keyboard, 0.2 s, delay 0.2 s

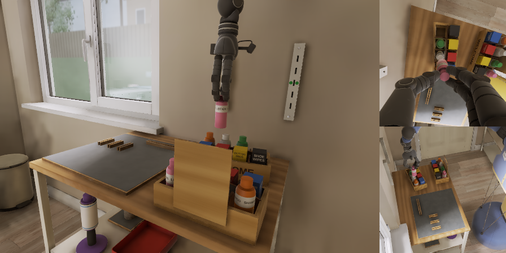R 107 56 674, -2 100 -6, -32 -6 -95, 11, tips 0 -16 177, 15 16 178, -15 17 179. Base. Camera 300, 1 24 97, 100 -4 0

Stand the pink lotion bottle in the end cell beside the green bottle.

> d40 s11 x11
